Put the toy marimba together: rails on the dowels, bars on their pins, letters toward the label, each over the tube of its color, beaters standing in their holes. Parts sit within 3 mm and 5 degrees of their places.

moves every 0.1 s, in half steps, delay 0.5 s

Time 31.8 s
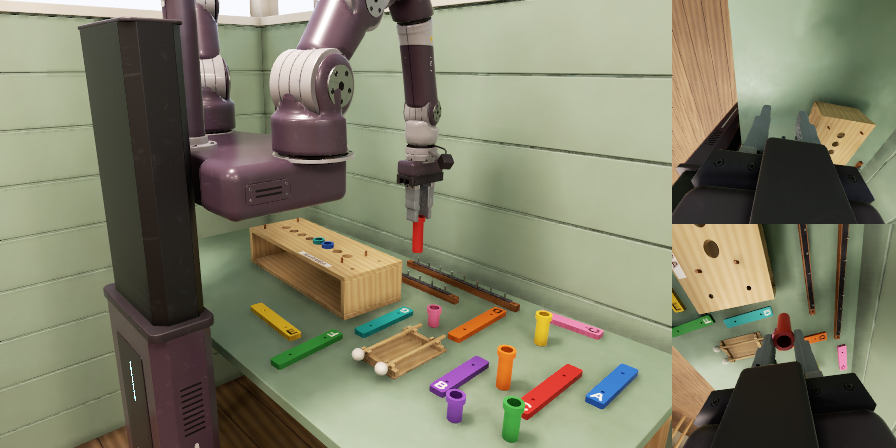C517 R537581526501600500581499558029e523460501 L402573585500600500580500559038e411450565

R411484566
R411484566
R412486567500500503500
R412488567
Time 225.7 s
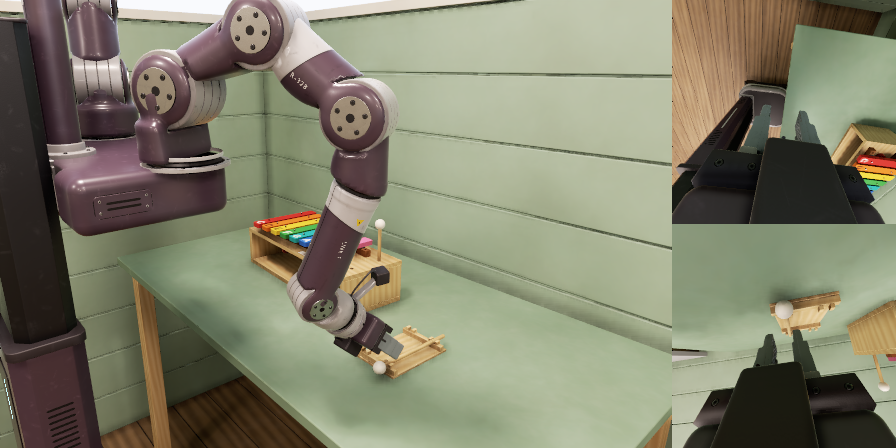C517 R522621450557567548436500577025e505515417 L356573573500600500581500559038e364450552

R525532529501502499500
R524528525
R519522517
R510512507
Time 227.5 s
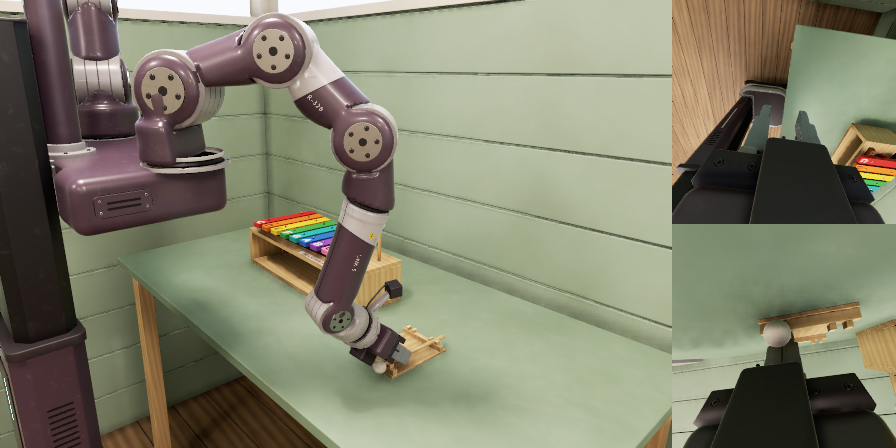C517 R529630458558566547437500578006e508524429 L356573573500600500581500559038e364450552

R499432501486482488500
R499412501478470483500
R498398504471462478500
R495400513464454474500
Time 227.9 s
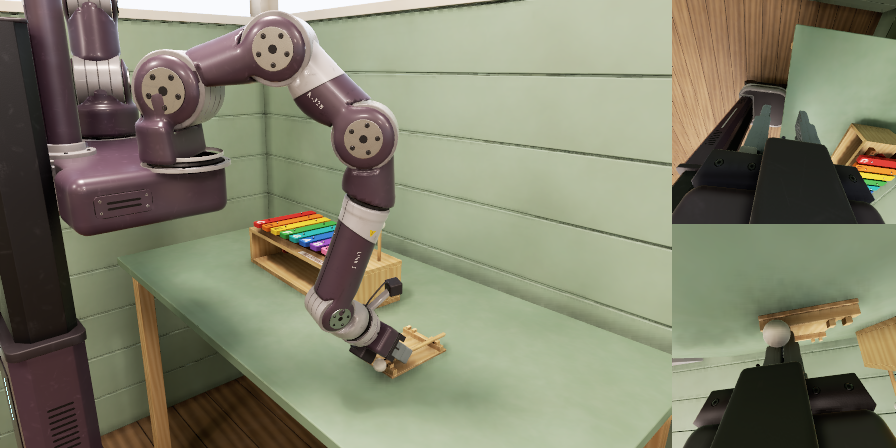C517 R529626458558567546437502577006e508521429 L356573572500600500581500559038e364450552

R491410522461448471500
R489428532460446469500
R484444541458446468500
R483458546460446467500
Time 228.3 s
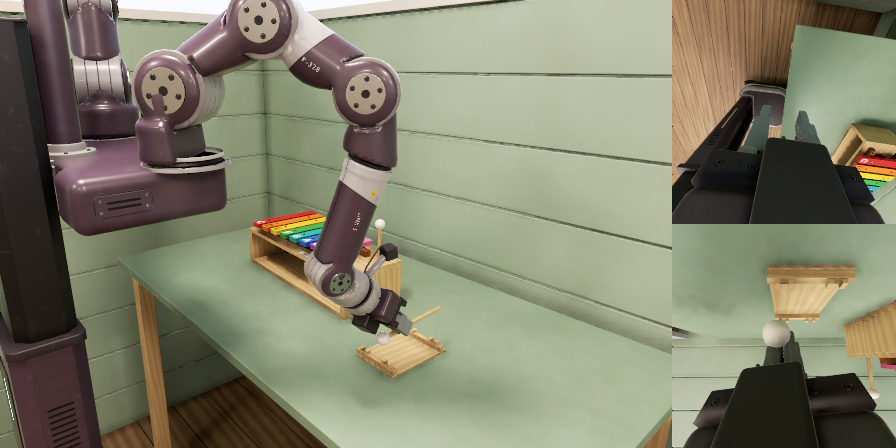C517 R529607458557568547423524558006e508502430 L356573572500600500581500559038e364450552

R481468549461444468500
R479472550461444468500
R479474550461446468500e468470550
R480474552461446468500e461470549 Le497498503
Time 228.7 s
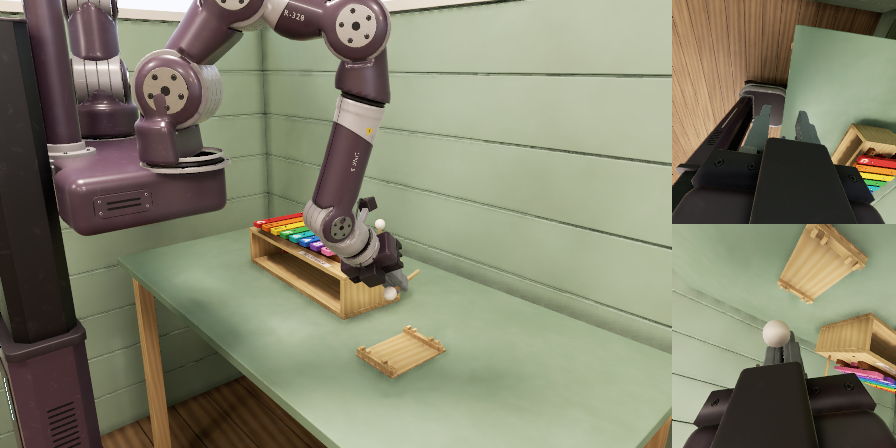C517 R526592466554569547418555513006e503485437 L356573573500600500581500559038e364450552

R479474550464444468500
R479474550464444468500
R479476550464444468500
R482474551464446468500
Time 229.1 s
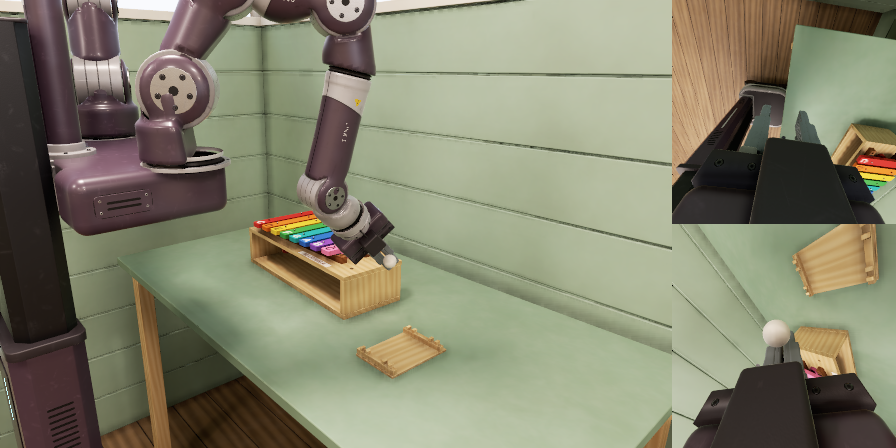C517 R522587475552571548434569470006e497478448 L356573573500600500581500559038e364450552

R482474551465444467500
R479474550465444467500
R478474549465444467500
R479474550465444467500
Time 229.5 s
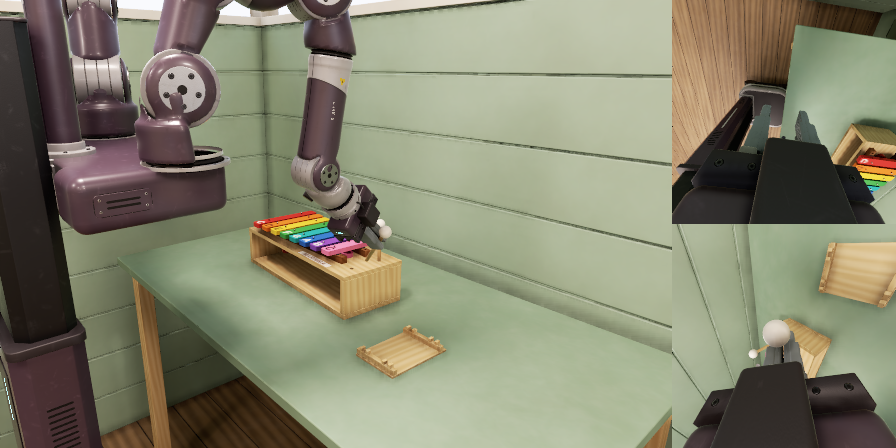C517 R518582486549572549473566430006e489471458 L356573573500600500581500559038e364450552

R481476549468444467500
R481476549468442467500
R481480549470444468500
R482498542474452473500
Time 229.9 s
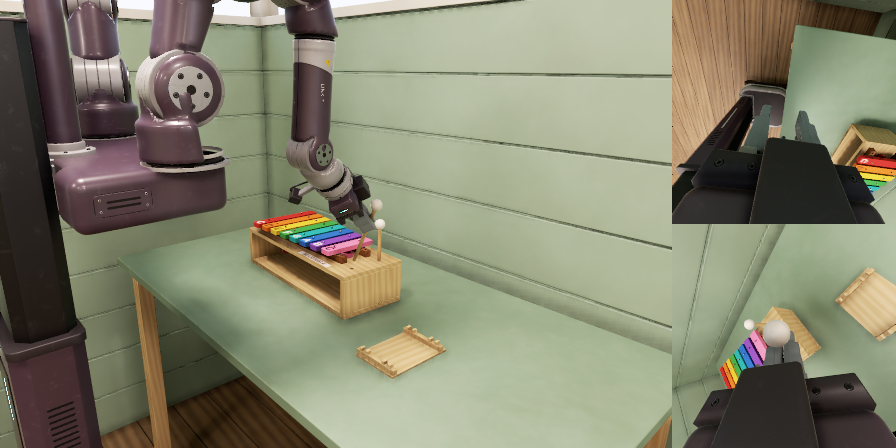C517 R513577498546573550521546414006e481466465 L356573573500600500581500559038e364450552

R487516532479460475500
R494528517489476486500
R498532504
R500520497500500500500
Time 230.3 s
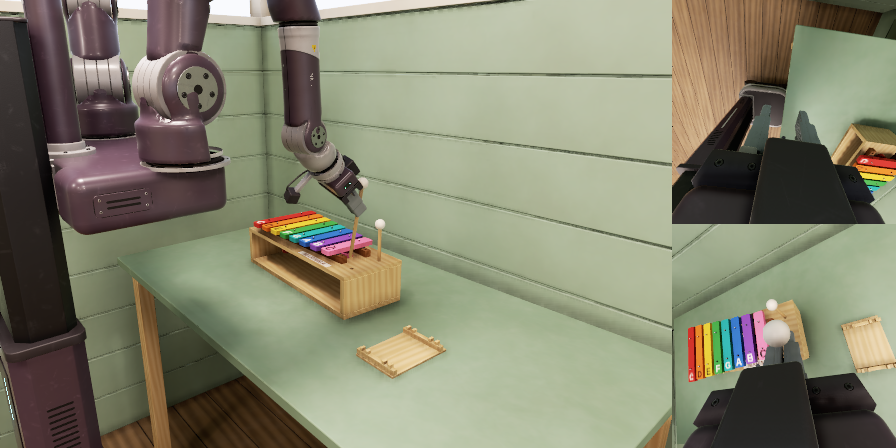C517 R509572510543574551568511427006e474461469 L356573573500600500581500559038e364450552

hold
hold
hold
R499504499
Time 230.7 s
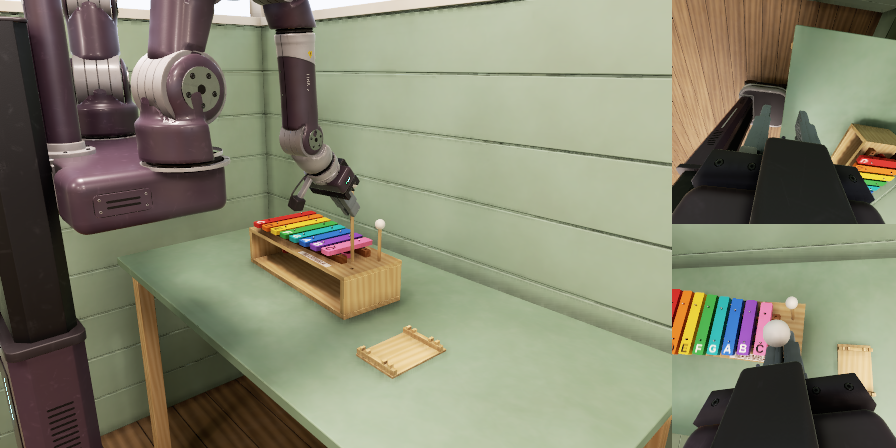C517 R507578514542574552578500438006e474466474 L356573573500600500581500559038e364450552

R499510499
R499512499
R500512497
R500514497
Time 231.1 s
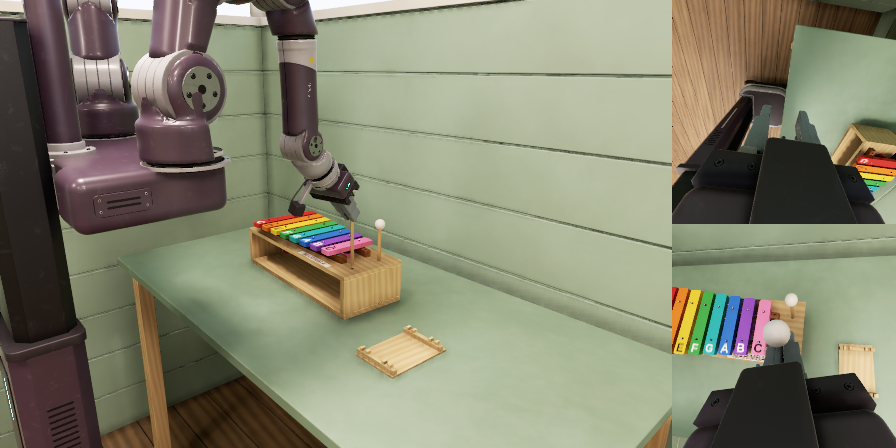C517 R507578513542574552578500438006e474467474 L356573573500600500581500559038e364450552

R500514497
hold
hold
hold
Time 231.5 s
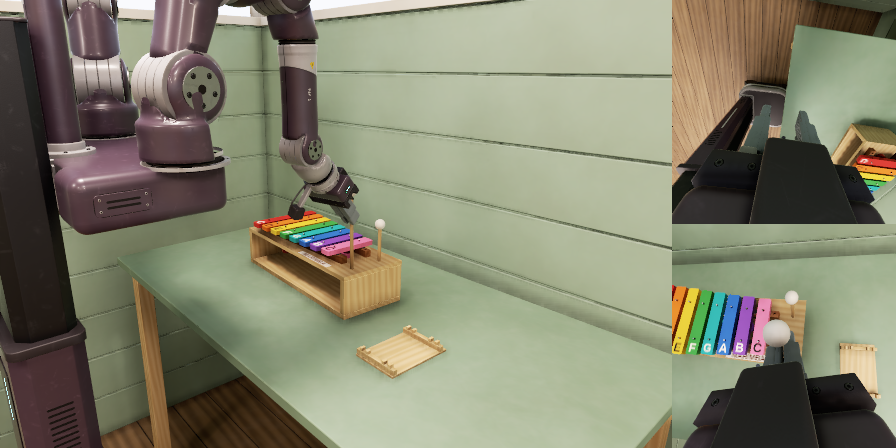C517 R507581514542574552578500438006e475469476 L356573573500600500581500559038e364450552

R500514497
R500532497
R500546497
R500556497
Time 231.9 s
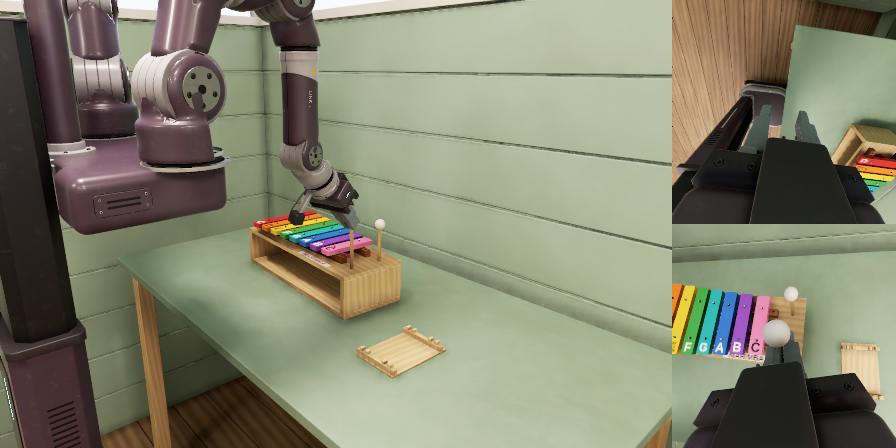C517 R507583513542574552578500438006e476471476 L356573573500600500581500559038e364450552

R500560497
R500556497
R499542496
R499526496
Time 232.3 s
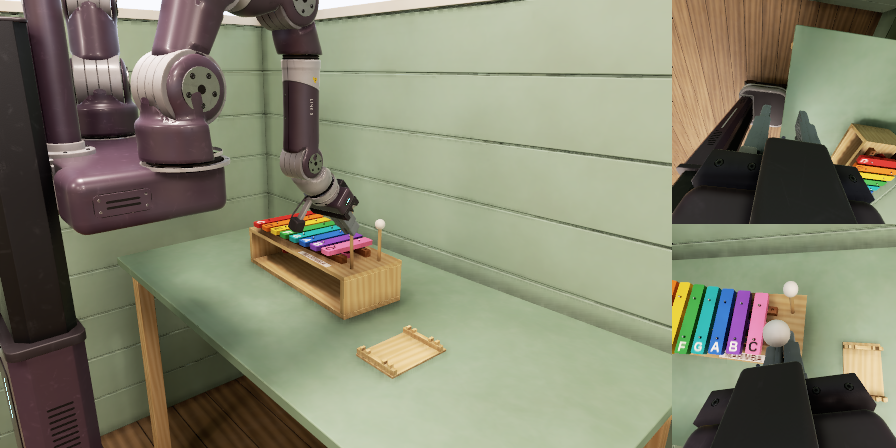C517 R507589513542574552578500438006e478477479 L356573573500600500581500559038e364450552

R499512496
hold
hold
R499500496500500500515
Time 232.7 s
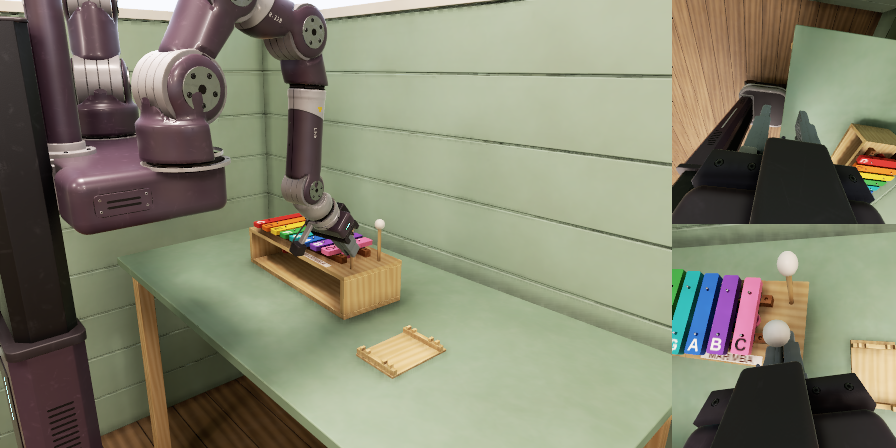C517 R507601514542574552578500438006e481489482 L356573573500600500581500559038e364450552

hold
hold
hold
R500496497
R496488493
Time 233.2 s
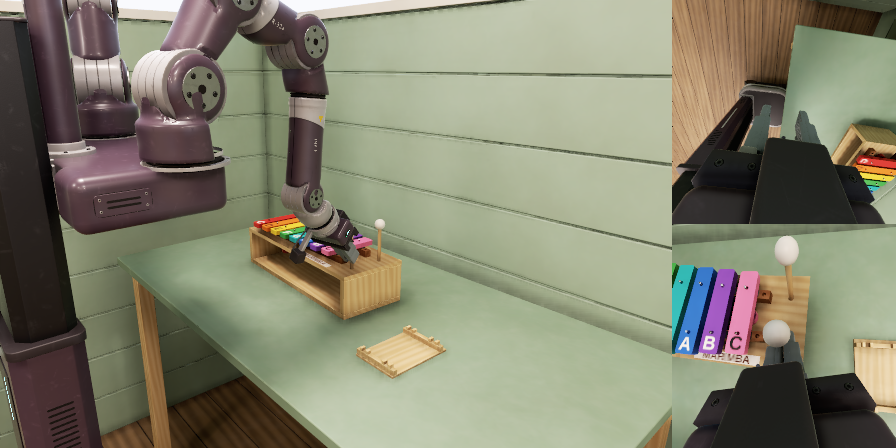C517 R507602514542574552578500438011e481490482 L356573573500600500581500559038e364450552

R489480486
R482468476499500501500
R478458463496500504500
R480456439489500508500
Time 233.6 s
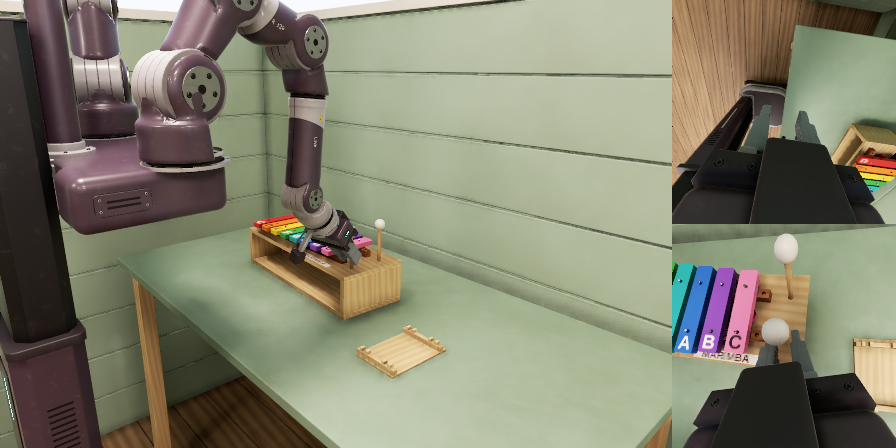C517 R507602513542574552578500438021e481490482 L356573573500600500581500559038e364450552

R483460416481500515500
R488462404480500519500
R491464398478500521500
R491466401477500519500
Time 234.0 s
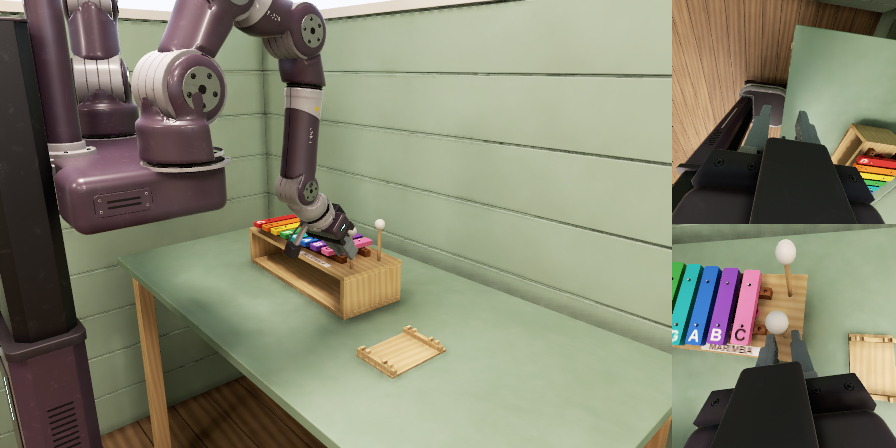C517 R503596508541576551578500438021e479483479 L356573573500600500581500559038e364450552

R492468408478500515525
R494476431483500511500
R497484453487502507500
R501492477493502504500
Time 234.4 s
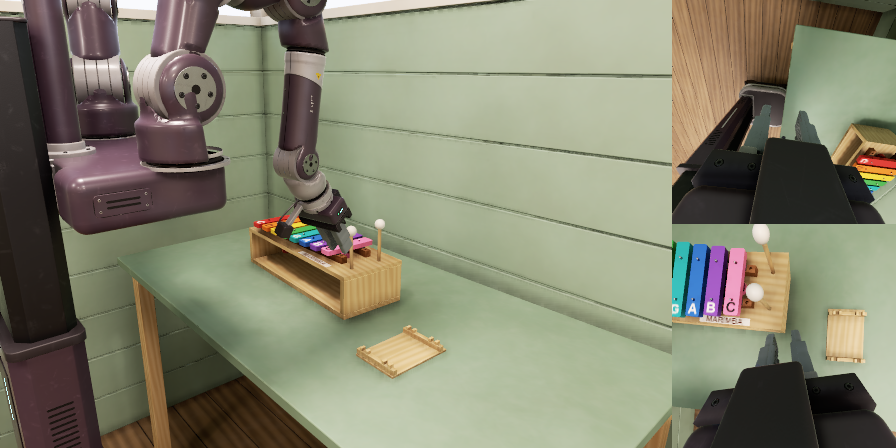C517 R500587489531586540578501438021e482468466 L356573573500600500581500559038e364450552

hold
R500500497
hold
hold
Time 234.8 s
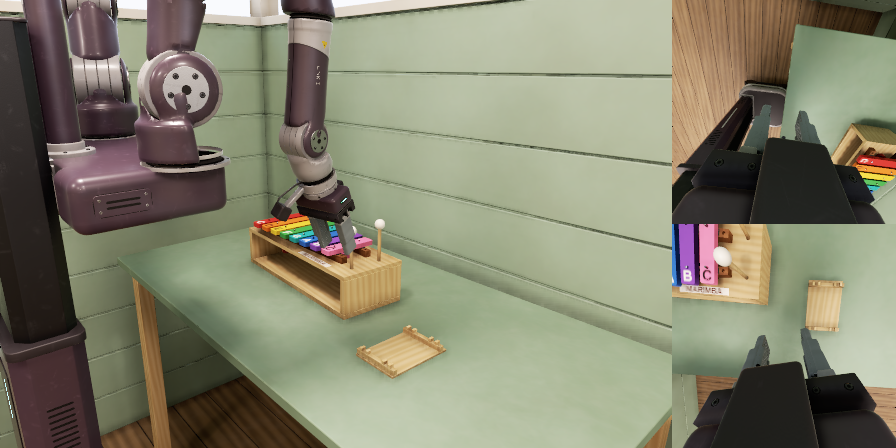C517 R499582474523593529578500438046e482459456 L356573573500600500581500559038e364450552

hold
hold
hold
hold
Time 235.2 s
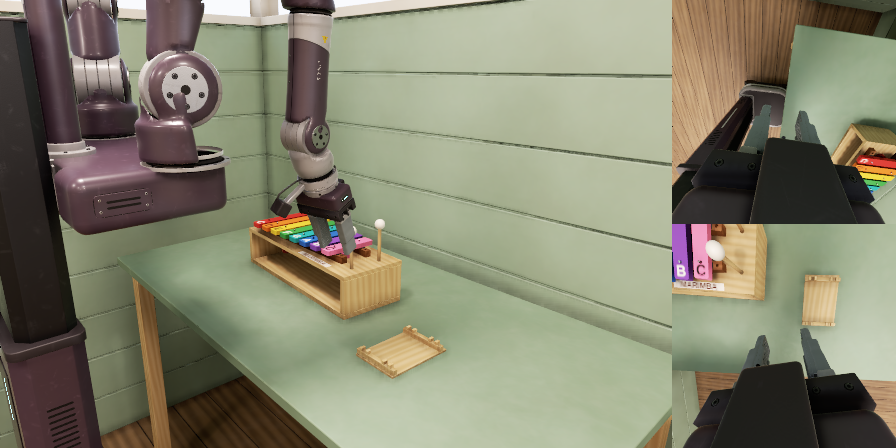C517 R499582473523593528578500437046e481458456 L356573573500600500581500559038e364450552

hold
hold
hold
hold
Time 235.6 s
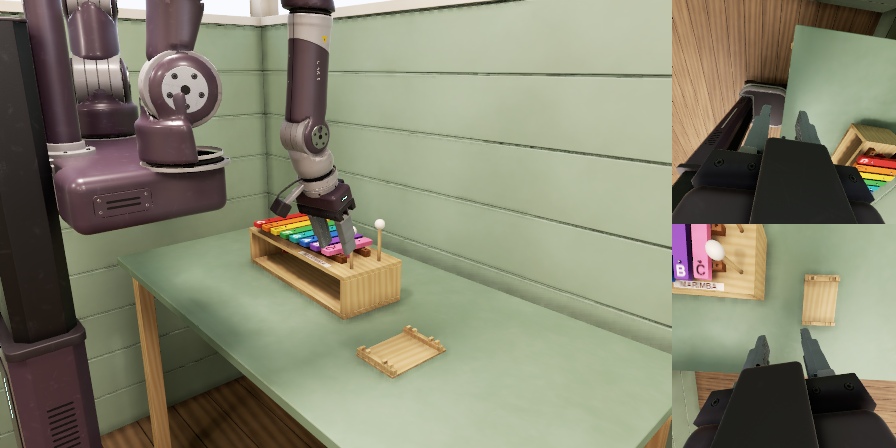C517 R499582473523593528578500437046e481458456 L356573573500600500581500559038e364450552

hold
hold
hold
hold
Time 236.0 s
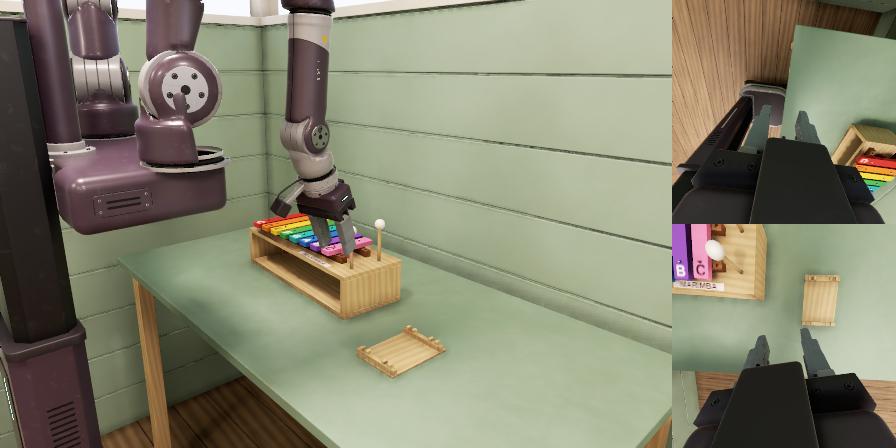C517 R499582473523593528578500437046e481458456 L356573573500600500581500559038e364450552

done
